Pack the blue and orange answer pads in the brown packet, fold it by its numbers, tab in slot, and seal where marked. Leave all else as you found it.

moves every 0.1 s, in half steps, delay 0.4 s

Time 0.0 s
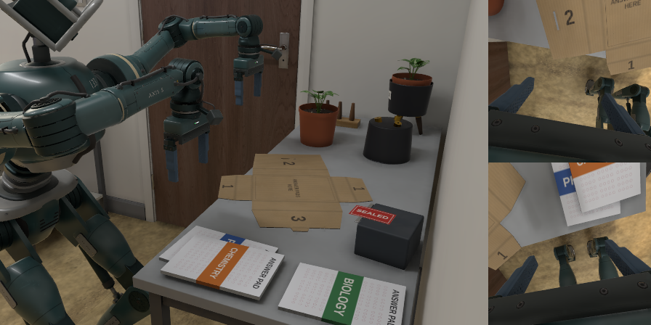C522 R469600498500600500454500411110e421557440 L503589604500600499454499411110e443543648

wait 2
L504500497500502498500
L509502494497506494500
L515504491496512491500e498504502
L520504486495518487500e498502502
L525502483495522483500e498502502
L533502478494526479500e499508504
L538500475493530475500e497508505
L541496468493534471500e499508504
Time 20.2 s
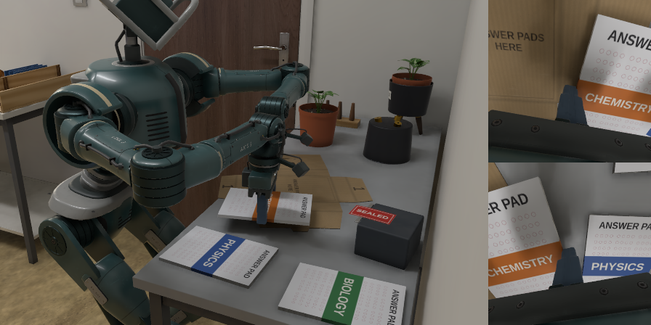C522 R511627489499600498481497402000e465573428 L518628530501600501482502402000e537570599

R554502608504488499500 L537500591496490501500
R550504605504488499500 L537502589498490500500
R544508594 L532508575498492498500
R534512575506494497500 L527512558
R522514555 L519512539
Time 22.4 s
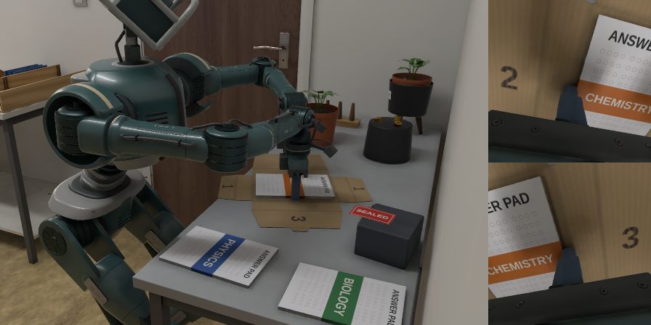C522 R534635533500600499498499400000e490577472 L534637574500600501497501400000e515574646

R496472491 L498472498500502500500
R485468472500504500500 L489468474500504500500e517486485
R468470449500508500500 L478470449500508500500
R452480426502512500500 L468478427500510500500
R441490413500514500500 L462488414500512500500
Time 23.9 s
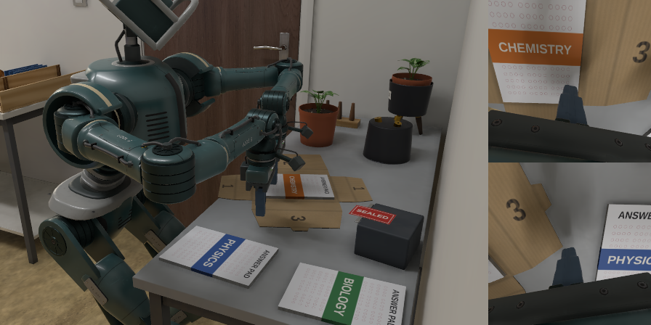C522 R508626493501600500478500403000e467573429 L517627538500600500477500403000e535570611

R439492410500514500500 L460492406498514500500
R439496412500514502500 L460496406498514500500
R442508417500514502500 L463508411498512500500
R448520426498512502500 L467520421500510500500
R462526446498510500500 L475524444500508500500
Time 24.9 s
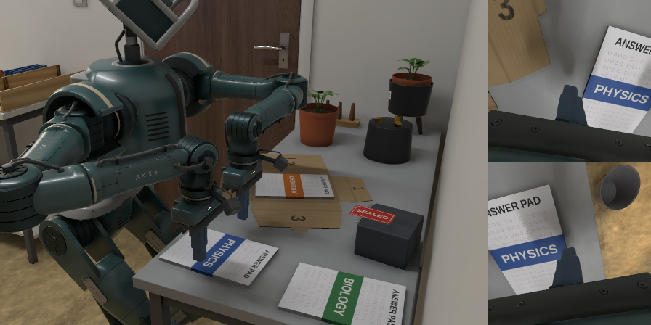C522 R478627449500600500455500411000e414574409 L498628492500600501455501411000e530571560

hold
R502506502 L499506496
R503514504 L499514494
R503526506 L497524492
R503530506 L497530492
R503528504 L497528494
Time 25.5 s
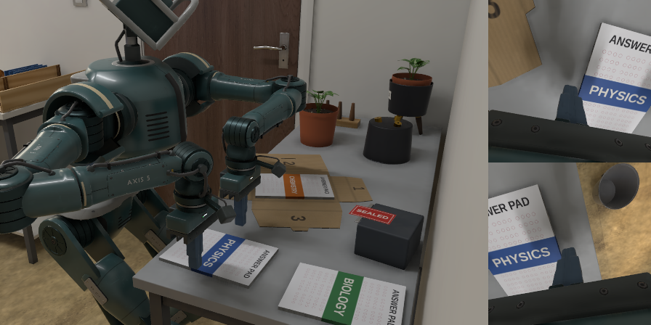C522 R477629447500600500454500411000e411574409 L497630490500600500455500411000e530572558

R502520502 L499520496
R501510506 L497510494
R504502509 L496504491
R506500513 L494500489
R508500513e516492499 L494500489
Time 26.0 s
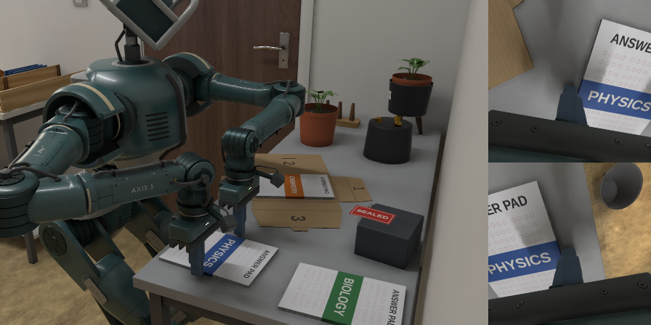C522 R477635448500600500454500411000e413576409 L497636489500600500455500411000e529575557

R506498511e512490500 L494498491
R506496509502498500500e506496499 L494494491498500500500
R504490509 L494488491
R504480509 L492478491
R504466509 L492466491
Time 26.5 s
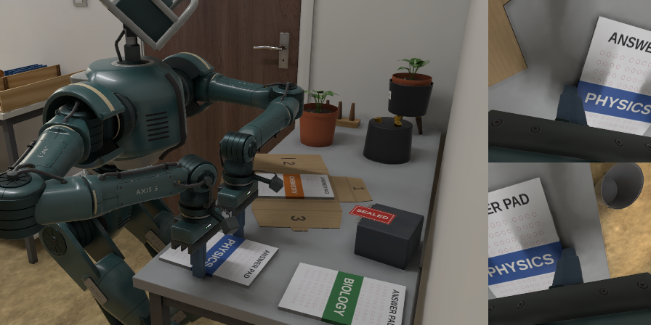C522 R478636450500600499454499411000e415576409 L496637487500600501455501411000e528576555

R504458509 L492456491
R506462509 L494460491
R504474509 L494470491
R504486509
R504494509
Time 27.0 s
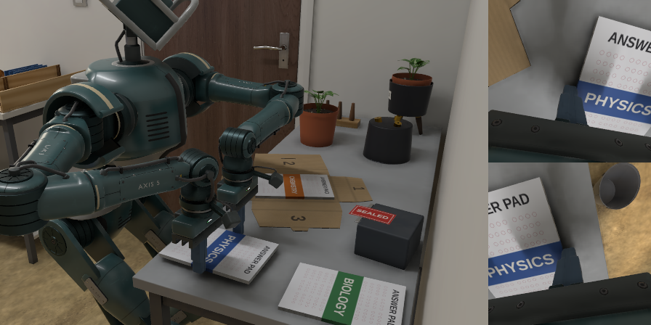C522 R478632450499600498454498411000e416575409 L496634487501600502455502411000e528574554

hold
hold
R509498517 L496496499
R517498527504496497500 L502496510494498501500
R529498546504494497500 L511496528494494501500
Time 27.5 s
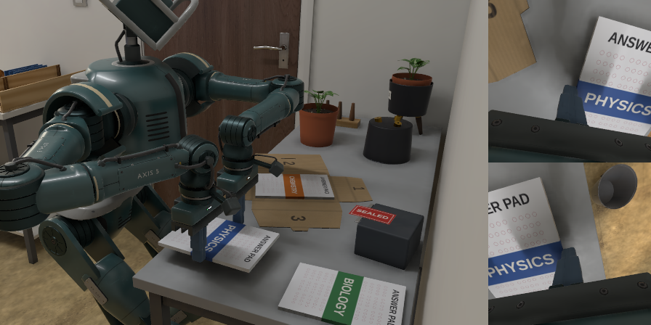C522 R478627450499600498454498411000e416573409 L496628487501600502455502411000e528571554

R540498562504490497500 L519496547496492503500
R553498580506488497500 L527496568496490503500
R562498592506486497500 L533496581494488503500
R566498602504484497500e618494535 L536496587494486503500
R568498603504484499500 L537496589496484503500
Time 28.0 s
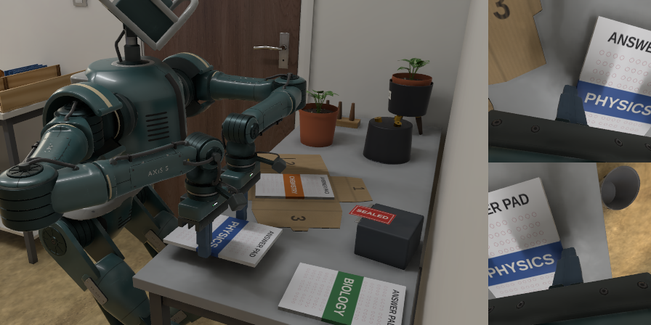C522 R481627455499600498456498410000e421573409 L498628493501600501458502409000e530571558

R568496603506484497500 L539496590496486501500
R566496604506484497500 L539496590496486501500e504492611
R566496604506484497500 L539496588496486501500
R566498604506484497500 L539496588496486501500
R566498606506484497500 L541496590496486501500
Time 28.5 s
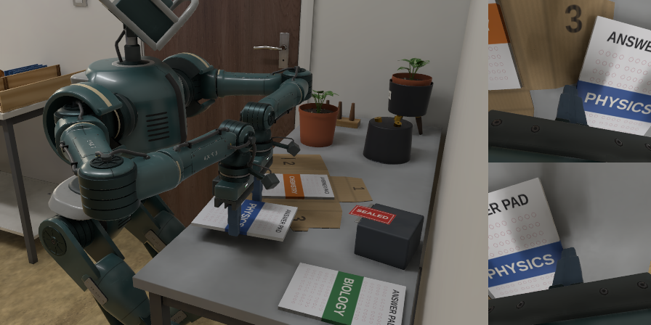C522 R496627476498600498468497405000e448573417 L508628516501600502469502405000e537571582

R566496606506484497500 L541494590496486501500
R564496606504484497500 L541496588496486501500
R564496606504484499500e562494596 L541496588496486501500
R564498606506484499500e553492598 L541496588496486501500
R562498603506486497500 L540498586496486501500
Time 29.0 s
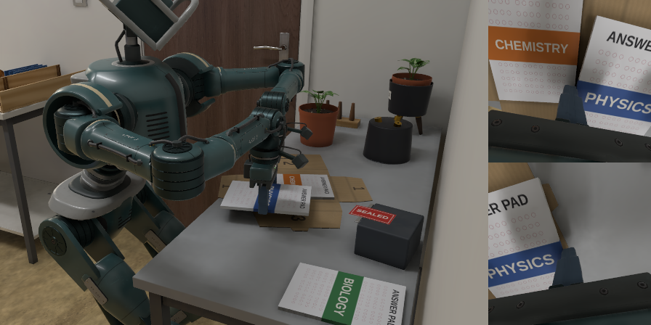C522 R513626500499600498481498402000e472573435 L519628541501600501481501402000e535570611

R552504592506490497500 L536504575498490500500
R540510576504492497500 L531512559498494500500
R527512556 L521512539
R515510538 L514510522
R506504523
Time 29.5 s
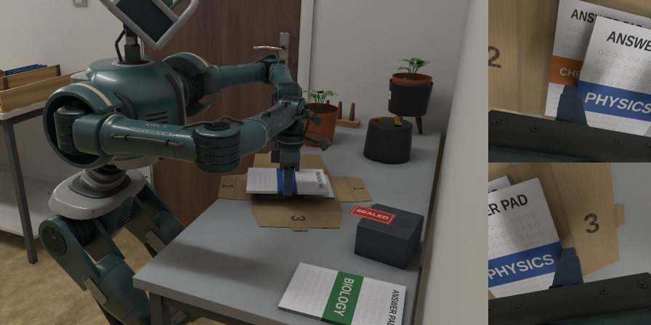C522 R528626524499600498493498400000e487572459 L530628565500600501494501400000e522571638

L502500498
L499498494
hold
R500500510
R500504510 L499502494
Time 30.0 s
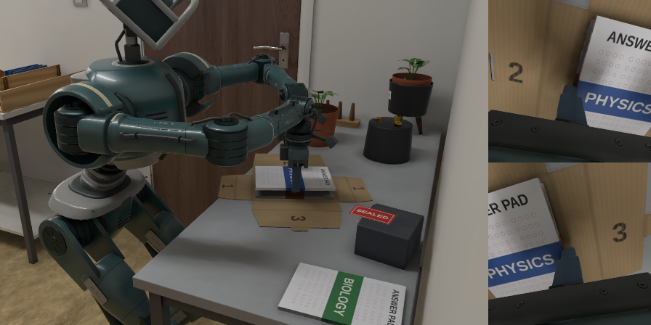C522 R534629533500600498496498400000e491574472 L534630574500600501496501400000e515572646

R498510513504498499500 L499508494
R498516513504496499500 L499514496
R498518513 L501518496
R500516512504496499500 L501516494
R500512510 L499512494
R499506504 L498506500
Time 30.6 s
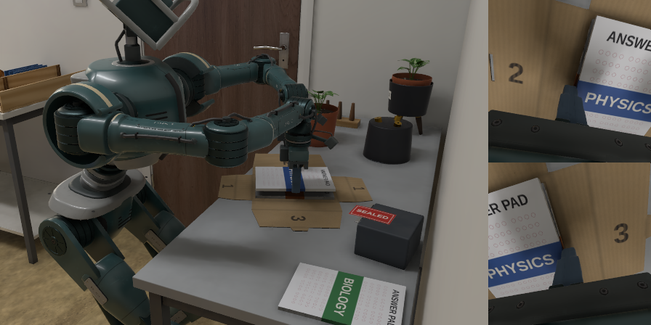C522 R534630533500600498496498400000e491575472 L534631574500600501496501400000e515573646

R497502496 L499500506
R496500491 L500498512
R499494486502500500540 L501492514
R499486484502500500540 L501482508
R499482482500500500540 L504474499
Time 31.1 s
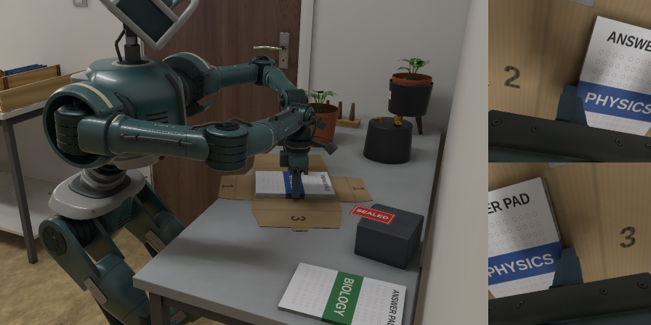C522 R534633534500600499498499400000e491577472 L534635575500600501496501400000e515574647

R497484474500500500540 L520466488
R494490469500500500540 L542466476
R493498465500500500540 L568478459e542484452
R491504463500500502540 L584494450
R491506463500500502540e490496469 L594504446
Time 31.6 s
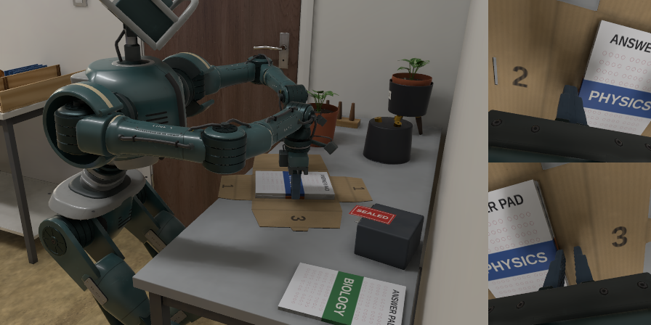C522 R533631530500600500498500400020e490576468 L534632576500600500496500400000e513573649

R492506465500500500534 L593506444
R493508471 L595504444
R494514477 L595504444
R497518486 L596506446
R499518494 L594508446
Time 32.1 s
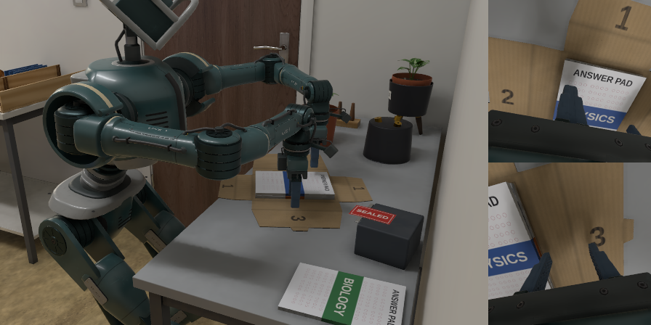C522 R531631521500600501498501400065e487575460 L552627566500600500496500400000e524571636

R500518498 L587518452
R500518500 L574530458
R500520500 L552538472
R500520500 L532538484
R500520500 L515536493
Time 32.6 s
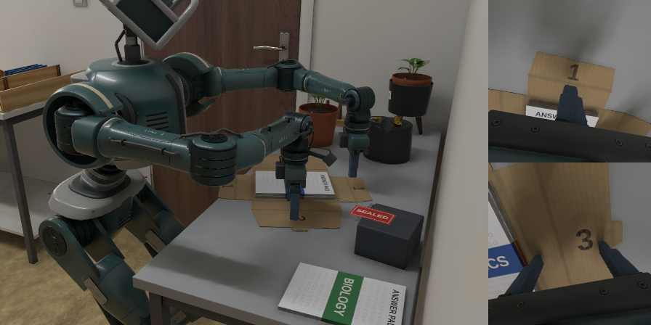C522 R530634516500600500498500400090e485577455 L576628552499600500496500400000e534572614

L508530497
hold
L502510502
hold
hold
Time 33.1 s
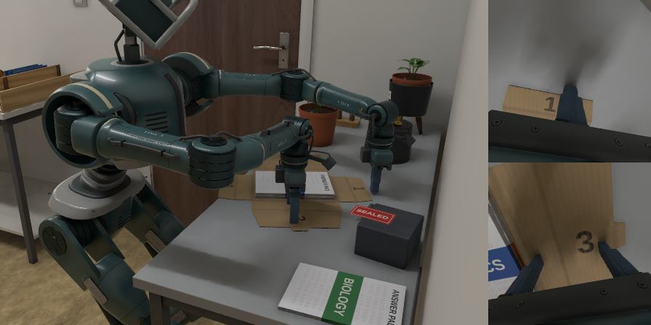C522 R530636516501600501498501400090e485578455 L588636545500600499496499400000e537576599

L491508498
L483504495500498500500
L481496495
L491488498
L500496498
L508508497
L500514498500500502500
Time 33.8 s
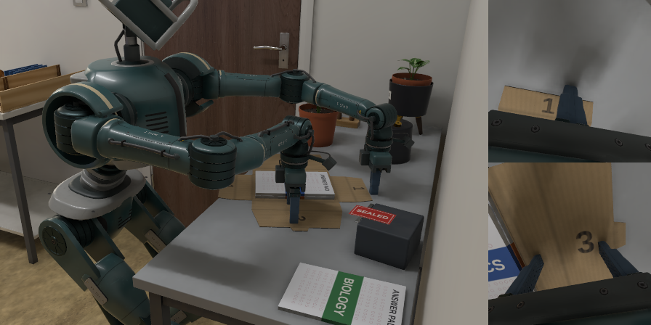C522 R530636516500600501498501400090e485578455 L587637544500600499496499400000e537576600

L488508500
L486496503
L488486500
L487474498e501482504
L485468497e501476506
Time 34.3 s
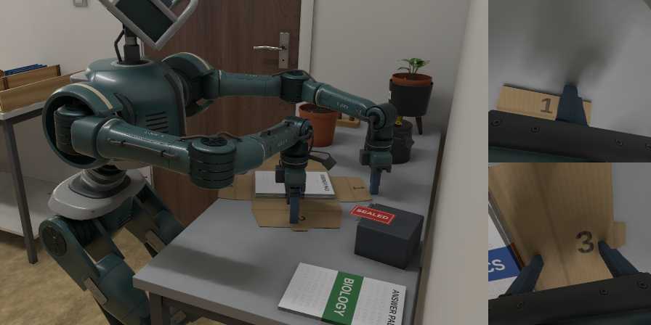C522 R530636516500600501499501400090e485578455 L587637544500600499497499400000e537576599

L479460498
L475458498
L467456498
L459456499
L450460503
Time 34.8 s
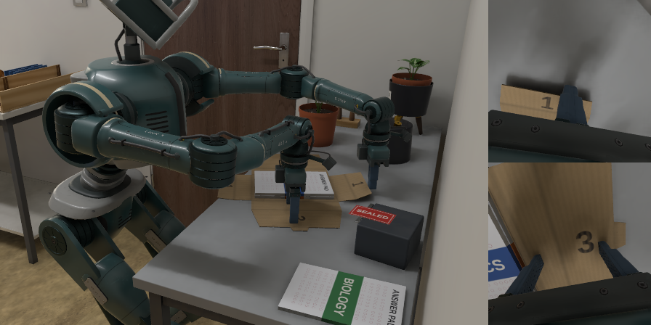C522 R530636516500600501499501400090e485578455 L586632544502600500497500400000e537573602

L443466511
L435478520
L430492527
L424506530
L424518528
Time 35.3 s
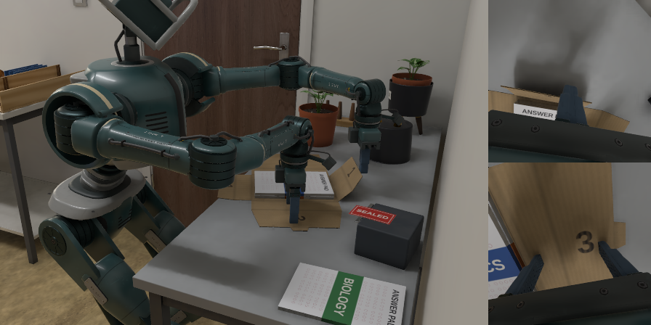C522 R530636516500600501499501400090e485578455 L577620545501600500497500400000e536568607

L428528519
L433534510
L438536503
L445538500498500502500
L467536500
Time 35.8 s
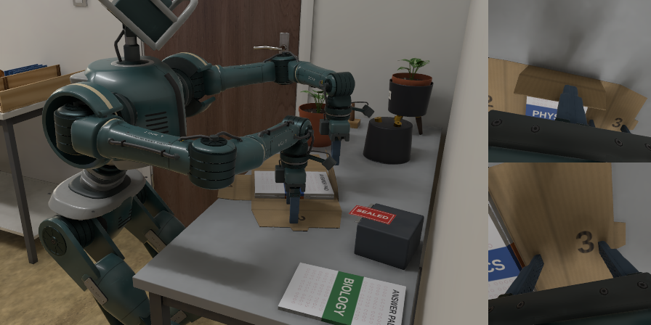C522 R530636516500600501499501400090e485578455 L559619551501600500497500400000e531567621

L488536500
L500532500
L504528499
L504520499
hold
